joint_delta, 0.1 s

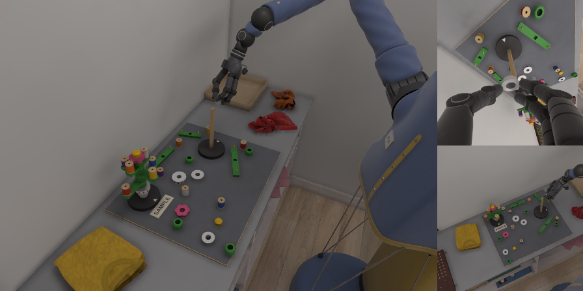R joints -33 127 29 115 -34 20 24, 765 -322 284, 32 41 -86, -63 77 13, 26, tips 0 -25 176, 15 27 178, -15 19 176. Torso joints 624. Base. Camera 593 815 987, 11 -75 -65, -98 -17 4

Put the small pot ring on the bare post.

R487529523498506489547485t500506498i500491498m500500500 B500500500
